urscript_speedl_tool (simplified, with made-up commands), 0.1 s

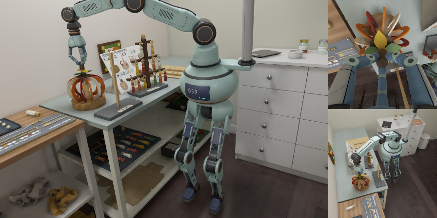R -483 270 1342, 0 100 -1, 99 0 10, 15, tips 0 -15 145, 13 7 145, -14 8 146. Base. Camera 1283, -3 40 92, 100 7 0

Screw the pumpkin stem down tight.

speedl(in_tool([0.000, 0.000, 0.000, 0.00, 0.00, 0.00]), a=5)
rq_move(255)
set_thumb([0.000, -0.100, 0.065])
set_index([0.126, 0.067, 0.109])
set_middle([-0.124, 0.082, 0.100])
set_base([0.000, 0.000, 0.00])
